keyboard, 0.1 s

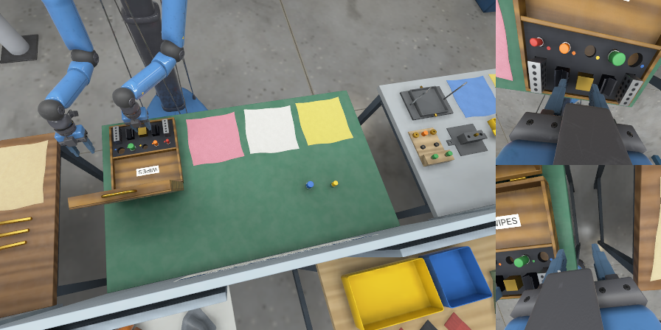R -616 1049 424, 9 95 -30, -96 0 -27, 51. L -400 1066 553, 0 100 -2, -98 0 -21, 46. Base. Camera 1166, 7 94 34, 100 -7 0

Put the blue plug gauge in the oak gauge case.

L> d18 r2 s6 k1
